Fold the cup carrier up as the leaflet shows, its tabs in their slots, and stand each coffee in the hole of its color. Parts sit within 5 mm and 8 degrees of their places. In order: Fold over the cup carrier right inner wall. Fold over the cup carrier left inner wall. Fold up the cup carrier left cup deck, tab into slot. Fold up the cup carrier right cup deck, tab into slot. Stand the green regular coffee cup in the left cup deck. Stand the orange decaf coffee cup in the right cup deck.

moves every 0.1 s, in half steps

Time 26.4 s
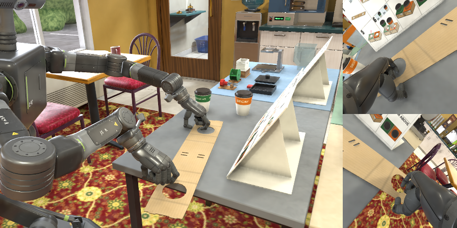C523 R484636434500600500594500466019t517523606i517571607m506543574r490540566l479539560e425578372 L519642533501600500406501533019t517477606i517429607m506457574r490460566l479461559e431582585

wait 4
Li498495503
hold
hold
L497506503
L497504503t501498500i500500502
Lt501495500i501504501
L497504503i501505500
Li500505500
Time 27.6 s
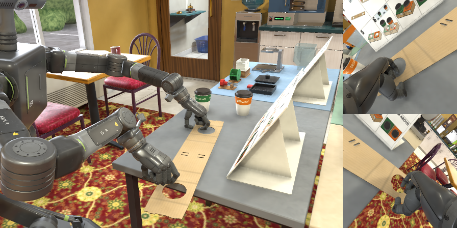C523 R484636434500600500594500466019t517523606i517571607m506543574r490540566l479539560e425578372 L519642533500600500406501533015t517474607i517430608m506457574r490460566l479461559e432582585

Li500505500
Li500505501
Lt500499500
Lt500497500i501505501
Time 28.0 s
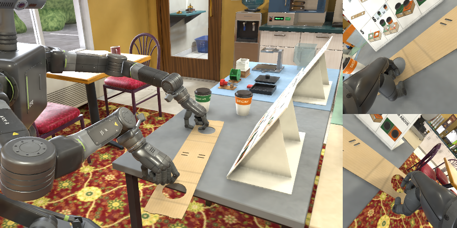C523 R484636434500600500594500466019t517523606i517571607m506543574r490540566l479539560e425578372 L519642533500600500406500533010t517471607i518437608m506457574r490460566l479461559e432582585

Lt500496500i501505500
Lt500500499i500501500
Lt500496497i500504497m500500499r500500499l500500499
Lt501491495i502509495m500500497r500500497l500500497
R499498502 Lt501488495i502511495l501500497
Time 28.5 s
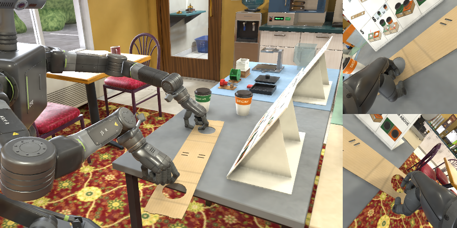C523 R484636434500600500594500466019t517523606i517571607m506543574r490540566l479539560e425578372 L519642533500600500406500533008t518470606i518438607m506457573r490460565l478461558e432582585

Lm500500497r500500497
Lm500500497r500500497l501499498
Lm500500497l500500498
Lm500500497r500500497l500500498
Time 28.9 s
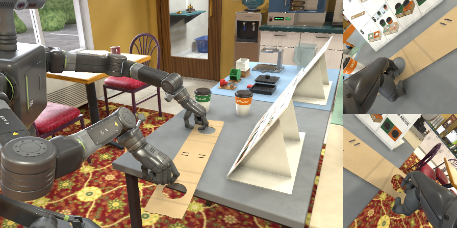C523 R484636434500600500594500466019t517523606i517571607m506543574r490540566l479539560e425578372 L519642533500600500406500533008t518470607i518438608m506457569r490460561l479460555e431582585

Li502512494m500500497r500500497l500500498
L497500501
R500498500 L497496501m500500497r500499498l500499498
R500498500500498500500 L495494502
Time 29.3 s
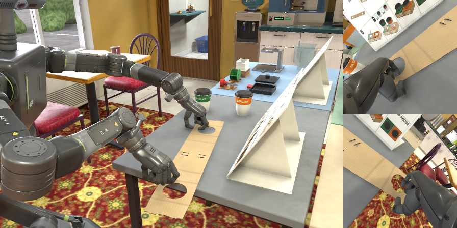C523 R484636434500600500594500466019t517523606i517571607m506543574r490540566l479539560e425578372 L519642533500600500406500533008t517470607i518438608m506457566r491460558l479460553e432582585

R497496501500496500500 L489494506500498500500
R495496502500494500500 L475494511500494500500m500499498r499499499l500499499
R495496506500492500500 L462496516500490500500e482492531
R497498507500488500500 L453498523500486500500
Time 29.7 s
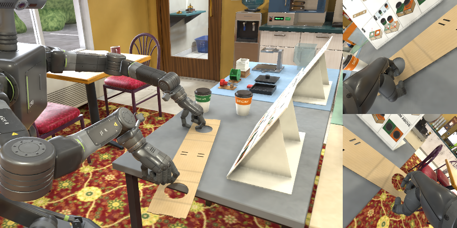C523 R484636435500600500595500470019t517523606i517571607m506543574r490540566l479539560e425578371 L515642534500600500405500530008t518470607i518438608m506456563r490459557l478458551e429581589

R501498512500484500500 L446498528500484500500m500499500r500499499
R506498516500482500500 L440498530500482500500
R514498522500478500500 L440498537500480500500
R522498525500478500500 L446498537500478500500
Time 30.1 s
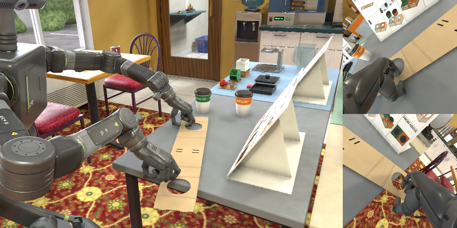C523 R485636437499600500598501482019t517523606i517571607m506543574r490540566l479539560e425578371 L504641540500600500402500518008t517470607i518438608m506455563r490458556l478458551e422581598

R532498527500478500500e519494515 L452500540500478500500t501488494i502512494r500499499
R537498530501480498500e523494521 L460500537499480502500
R543498532501480498500 L468500538499480502500
R543498532501482498500 L478498534500482500500
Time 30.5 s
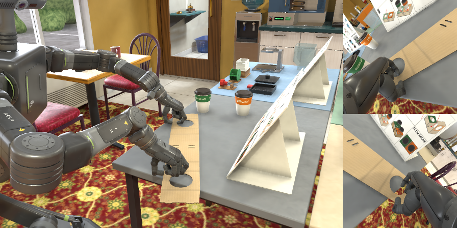C523 R492636443500600500600500496019t517523606i517571607m506543574r490540566l479539560e429577375 L496642548500600500400500504008t517470607i518438608m506455563r490457556l478458551e415581604

R540498529500484500500 L484498530500484500500
R531498523500488500500 L490498522500488500500
R523498517500492500500 L495498515502492501500
R512498508 L497498507502496501500
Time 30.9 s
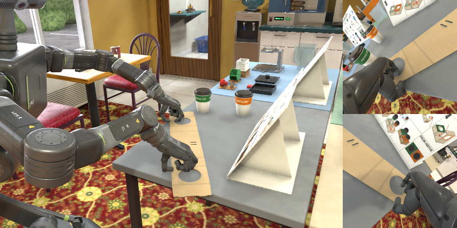C523 R499636448499600500600501505019t517523606i517571607m506543574r490540566l479539560e433577380 L494642553500600500400500495008t517470607i518438608m506455563r490457556l478458551e413581606

hold
R500498500
hold
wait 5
R491506500500502500500
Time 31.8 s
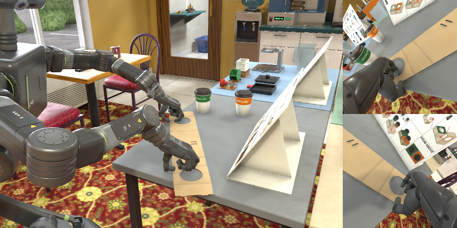C523 R500636449499600500600501505019t517523606i517571607m506543574r490540566l479539560e433577380 L494642553500600500400500495008t517470607i518438608m506455563r490457556l478458551e413581606

R483516503500504500500
R483522503500504500500
R488524503501504498500
R493522501
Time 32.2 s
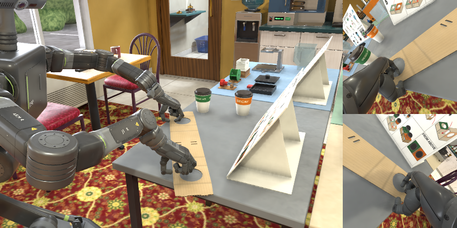C523 R497640449500600500600500503019t517523606i517571607m506543574r490540566l479539560e433580380 L494642553500600500400500495008t517470607i518438608m506455563r490457556l478458551e413581606

R496518500
R498510499
Ri500500501
hold
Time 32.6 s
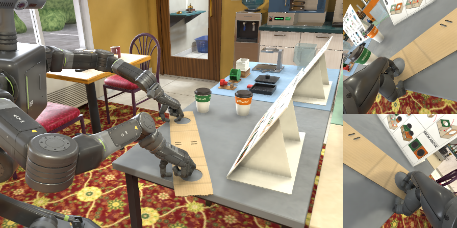C523 R497642449500600500600500502019t517523606i517570607m506543574r490540566l479539560e433581380 L494642553500600500400500495008t517470607i518438608m506455563r490457556l478458551e413581606

R498504499499500502500t500502501i500498501 L501498498
Rt500504501i500496501
Ri500496501
Rt500504500i500496501
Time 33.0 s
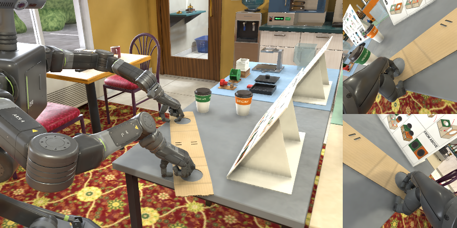C523 R497642449500600500600500502015t517525606i517567607m506543574r490540566l479539560e433581381 L494642553500600500400500495008t517470607i518438608m506455563r490457556l478458551e413581606

Ri500496501
Rt500503500i500496501
Ri500496501
R496504498t500503500i500496501
Rt501503500i501496500
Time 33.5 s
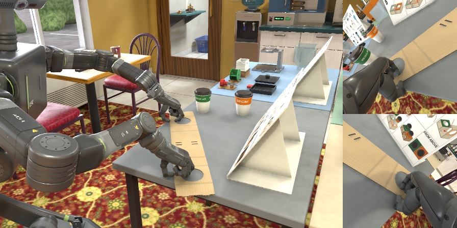C523 R497642449500600500600500502008t517529606i518562608m506543574r490540566l479539560e433581381 L494642553500600500400500495008t517470607i518438608m506455563r490457556l478458551e413581606

Rt501500500i500499500
Rt501505497i501495497m500500498r500500498l500500498
Rt501509495i502491495m500500497r500500497l500500497
Rt501511495i502489495m500500497l501500497
Rt501511495i502488495m500500497r500500497l501501497
Rm500500497r500500497
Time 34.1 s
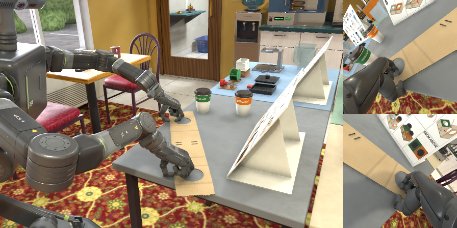C523 R497642449500600500600500502008t518530606i518563607m506543571r490540564l479539557e433581381 L494642553500600500400500495008t517470607i518438608m506455563r490457556l478458551e413581606

Rm500500497r500500497l500500498
Rm500500497r500500497l500500498 Lt502488494
hold
R496500498497500501500m500500497r500500497l500501498
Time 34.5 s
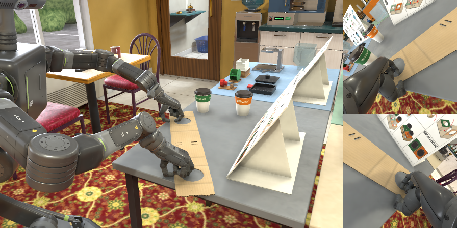C523 R497642449500600500600500502007t518530606i519562607m506543567r491540560l479540554e433581381 L494642553500600500400500495008t517470607i518438608m506455563r490457556l478458551e413581606

R496494500496500500500 L498496499503500499500
R497488501491500500500 L498492499509500500500
R499482502487500501500m500501498r499501499l500501499e516484514 L498484499513500501500
R499478502480500500500e523480521 L497478497519500502500e522484486
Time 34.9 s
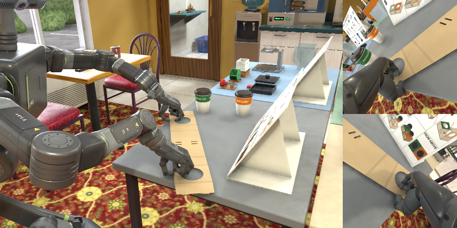C523 R497641449500600496600500502007t518530607i519562608m506543565r491540558l479541552e434580382 L494641553500600504400500495008t517470607i518438608m506455563r490457556l478458551e414580605

R498476504476498500500 L498474495524500500500e529482480
R499472506470498500500m500501499r500501499l500501499 L498472490530500500500e534482473
R500468509468498499500 L499470488532500501500
R501468513468500499500 L498470484534500502500
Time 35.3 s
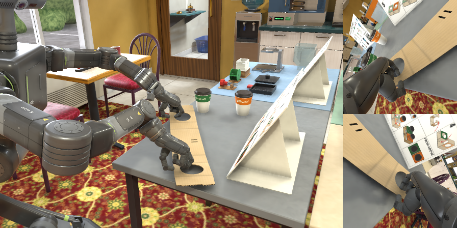C523 R497637449500598479600500503008t518530607i518562608m506545563r490541557l478542551e440575388 L494636553499598521400500494008t517470607i518438608m506455563r490457556l478458551e420577601

R502470516470500500500r500502499 L497472481530500502500
R501474518474498499500 L498474479525500502500
R500476520478498499500 L499476478522500501500
R500478520485498500500 L497478477515502500500
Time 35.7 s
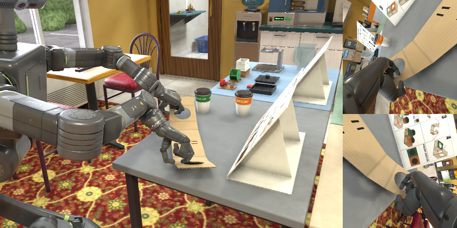C523 R498631451501591459600500503008t517530607i518562608m506545563r490543556l478542551e445573396 L494631551497591541400500494008t517470607i518438608m506455563r490457556l478458551e426575595

R501480518 L496480479
R500484515498496499500 L496482481
R501486513 L497486483
R499494506 L498494490
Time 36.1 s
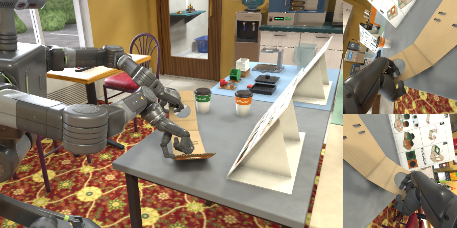C523 R498628453502590455600500504008t517530607i518562608m506545563r490543556l478542551e446571399 L494628548498590544400500494008t517470607i518438609m506455563r490457556l478458551e428573592

R502506496502498501500 L498508499
R501520487508498501500 L496522509493500501500
R502528481521498503500 L495532515480500500500
R500532480530498502500 L495532517470500500500e464514541
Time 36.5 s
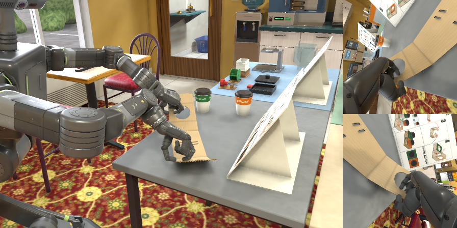C523 R499631451502592461600500505008t517530607i518562608m506545563r490543556l478542551e444573396 L493631550497592539400500494008t517470607i518438608m506455563r490457556l478458551e426575595

R499530482534498502500e469516447 L496530514466502498500e462512542
R499524487530498500500 L497522512470502498500
R500516491522500501500 L497516507478500499500
R500510496513500501500 L496510505487500501500
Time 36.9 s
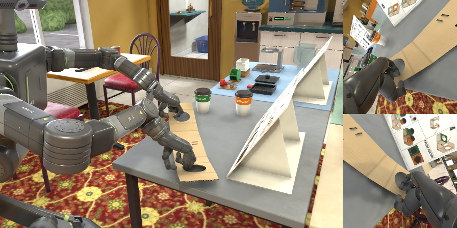C523 R499636449501598479600500505008t517530607i518562608m506545563r490543556l478542551e439576387 L493636551499598521400500494008t518470607i518438608m506455563r490457556l478458551e419577601

L499504502
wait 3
Rt501506497i501494497 Lt501493497i501506497
Rt499500500i500499500 Lt499500500i500501500
Rt500499500i500501500 Lt500501500i500499500
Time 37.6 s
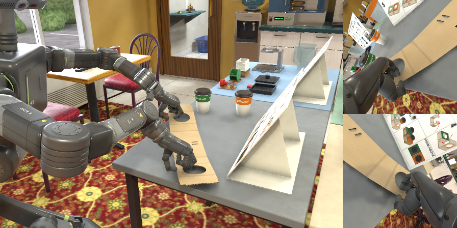C523 R499637449500598482600500505008t517530607i518562608m506545563r490543556l478542551e438576386 L493637551498598518400500494009t518470608i518438608m506455563r490457556l478458551e418578602

Rt500498500i500502500 Lt500502500i500498500
Rt500497500i500503500 Lt500503500i500497500
Rt500494501i499507500m500499504r500499502l500499501 Lt499506500i499493500m500501504r500501504l501502502
Rt500495499i499507499m500498507r500498506l501497503 Li499493499m500500506r500501503l501503503
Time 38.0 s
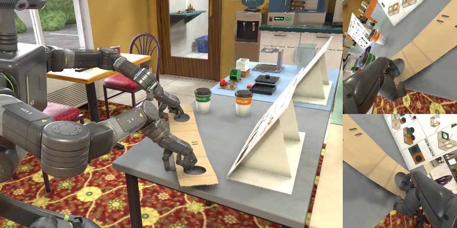C523 R499637449500598482600501505014t517526608i518566608m506545563r490543556l478542551e438576386 L493637551498598518400499494014t517474608i518435608m506455564r490457556l478459552e418578602

Ri499505500m500498507r500499504l500498504 Lt499503499m500500506r500502507l500502505
Ri499502500m500500506r500497504l501498504 Lt500501499m500500506r500501504
Rm500501505r500498504l500499505 Lm500501505l500500503
R497492501 L498488499m500501504r500500502
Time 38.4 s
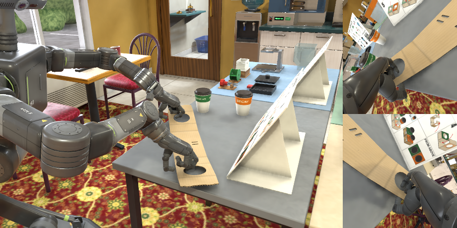C523 R499637449500598482600501505019t517523606i517571608m506543572r490540562l479539556e438576386 L493637551498598518400499494019t517477607i517430607m506456572r490459562l478461557e418578602

R497480503m500500502l500501503 L498472495l501500502
R498466504r500500502l501500502 L499458487499502497500r500500502
R498460504501500498500 L498454475497502497500r500500502l500500502
R499460497503498497500 L501462454492506492500
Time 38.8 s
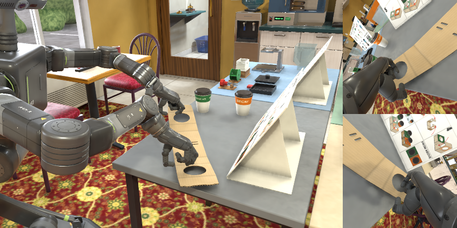C523 R499633449501598482600500505019t517523606i517571608m506544574r490539565l479539559e439574386 L493632550499598518400500495019t517477607i517430607m506457574r490459564l479461558e419576602

R497464488510498493500r500501501 L501476428488510488500l500500501
R499470473516498489500 L502488407484514486500e522510475
R497476462519498487500 L501494395481516483500e525516469
R498478455520498485500 L502492392480518480500e524520467
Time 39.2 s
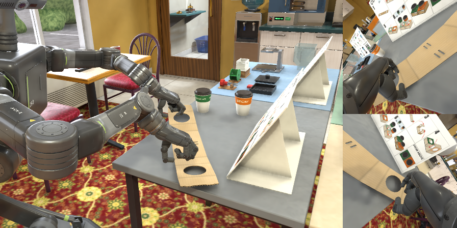C523 R500626446507599491600493507019t517523606i517571608m506544574r490540566l479539560e433573379 L494627532510599507400509503019t517477607i517430607m506456574r490459565l478461560e423577598

R496480455523498484500 L500494391479518482500e523528464
R498478455523496482500 L501492393479516482500e524530460
R499478453523496482500 L502494396479516482500e522532460
R497480453523496482500 L503496394478518479500e522534455
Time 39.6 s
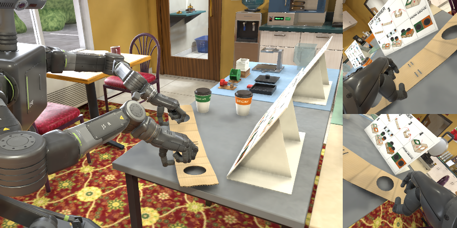C523 R500622437519598506598481507019t517523606i517571608m506544574r490540566l479539560e421573367 L495627510522597492403523512019t517477607i517430607m506456574r490459565l479461560e428583590

R497482453523498484500 L503494394480518480500e519534452
R499488453523498484500 L501496393480516480500e518538449
R500496452523500482500 L503494394478516481500e516540444
R498508451523500482500 L502496396478516481500e514542443
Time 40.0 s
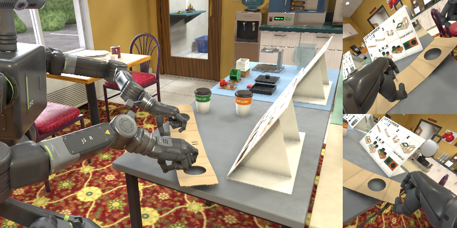C523 R500620429528594519595471505019t517523606i517571608m506544574r490540566l479539560e409573360 L497626491531592478408535518019t517477607i517430607m506456574r490459565l479461560e432590580

R498512451523500482500 L502494396480518480500e511542441
R497516453523500484500 L502496398480518480500e508542438
R497514457519502487500 L503496400479516482500e504542436
R497510468516502489500 L503494418482512486500
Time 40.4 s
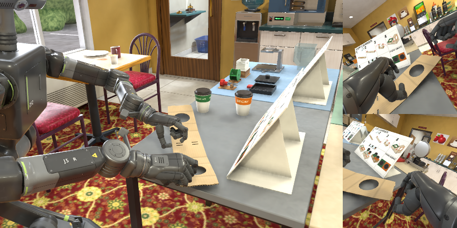C523 R501623419539585534591459498019t517523606i517571608m506544574r490540566l479539560e399574355 L498625467539583460417550523019t517477607i517430607m506456574r490459565l479461560e434597568

R497508477512502492500 L502496437488510488500
R498504486507500494500 L501496463492506492500
R498500495503500497500 L498498484
hold
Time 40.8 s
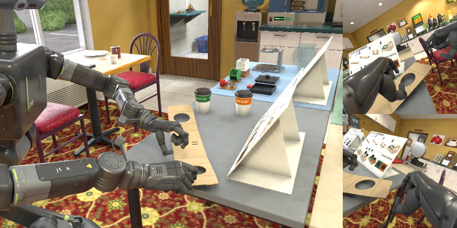C523 R501624416543582539589455495019t517523606i517571608m506544574r490540566l479539560e396575354 L499624458541578454421556524019t517477607i517430607m506456574r490459565l479461560e434602562

L499498502498500499500
hold
hold
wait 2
L497496503
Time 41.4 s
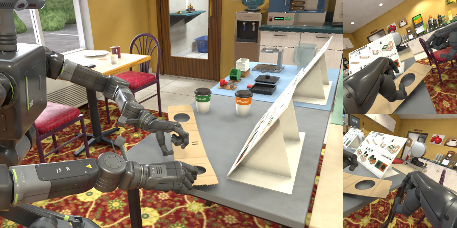C523 R501624416543581539589455495019t517523606i517571608m506544574r490540566l479539560e396575355 L499624458542578453421557524019t517477607i517430607m506456574r490459565l479461560e433602561

L498496505
hold
hold
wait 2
Lt513493503i499491505m500500506r500501501
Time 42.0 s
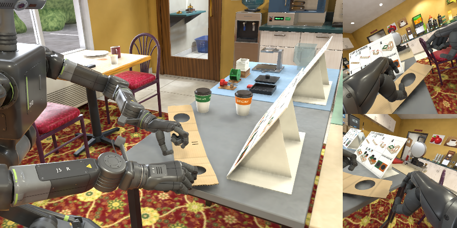C523 R501624416543581539589455495019t517523606i517571608m506544574r490540566l479539560e396575355 L499624458542578453421557524019t517477607i517430607m506456574r490459565l479461560e433602562

Lt536475500i500472510m498490532r500503515l500501504
Lt547456489i502447502m497447551r496477547l497492529
Lt536444475i507441485m498403528r493425548l487457544
Lt507443467i508464485m500404493r492396512l479427526
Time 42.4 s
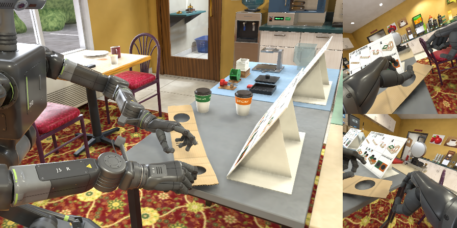C523 R501624416543581539589455495019t517523606i517571608m506544574r490540566l479539560e396575355 L499624458542578453421556524031t567436599i519376612m503405627r486436615l475452591e433602562

Lt491460474i508485489r496421484l483428496
Lt489482489i504495495m501487491r500474487l494466489
Lt494499502i499508508m500508506r501498498l500489493
Lt496515511i492535524m499546521r501521513l502506504
